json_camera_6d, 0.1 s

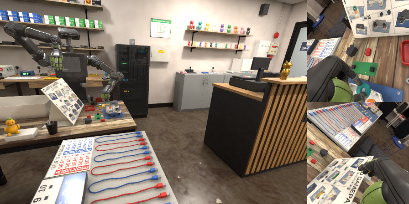R -715 -264 1106, -4 95 32, 41 31 -86, 96, tips 15 -12 123, 21 106 124, 4 106 125, -13 107 122, -28 104 102. L -400 -9 1215, -3 94 33, 45 -28 85, 6, tips 15 -31 124, 16 -60 125, 7 -45 64, -10 -43 57, -22 -42 51. Base. Camera 1244, 4 -95 -32
{"right": {"position": [-0.715, -0.264, 1.106], "rotation": [0.911, -0.095, 0.402, 0.411, 0.312, -0.857], "gripper": 0.096, "thumb": [0.015, -0.012, 0.123], "index": [0.021, 0.106, 0.124], "middle": [0.004, 0.106, 0.125], "ring": [-0.013, 0.107, 0.122], "little": [-0.028, 0.104, 0.102]}, "left": {"position": [-0.400, -0.009, 1.215], "rotation": [-0.893, -0.177, 0.414, 0.449, -0.282, 0.848], "gripper": 0.006, "thumb": [0.015, -0.031, 0.124], "index": [0.016, -0.060, 0.125], "middle": [0.007, -0.045, 0.064], "ring": [-0.010, -0.043, 0.057], "little": [-0.022, -0.042, 0.051]}, "base": [0.000, 0.000, 0.000]}

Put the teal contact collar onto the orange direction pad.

{"right": {"position": [-0.715, -0.264, 1.106], "rotation": [0.911, -0.096, 0.402, 0.411, 0.312, -0.857], "gripper": 0.096, "thumb": [0.015, -0.012, 0.123], "index": [0.021, 0.106, 0.124], "middle": [0.004, 0.106, 0.125], "ring": [-0.013, 0.107, 0.122], "little": [-0.028, 0.104, 0.102]}, "left": {"position": [-0.381, -0.003, 1.228], "rotation": [-0.893, -0.177, 0.414, 0.449, -0.283, 0.847], "gripper": 0.000, "thumb": [0.016, -0.045, 0.120], "index": [0.018, -0.048, 0.120], "middle": [0.007, -0.045, 0.064], "ring": [-0.010, -0.043, 0.057], "little": [-0.021, -0.041, 0.052]}, "base": [0.000, 0.000, 0.000]}
